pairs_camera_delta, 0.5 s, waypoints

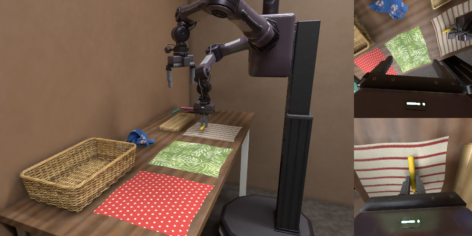R 151 38 1424, 3 96 29, -92 -9 39, 14. L 20 -154 1135, 3 96 28, 81 -19 56, 110. Base. Camera 489, -3 -96 -29

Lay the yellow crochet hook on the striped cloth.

R: position x=+1 y=+15 z=+4 grip=-4
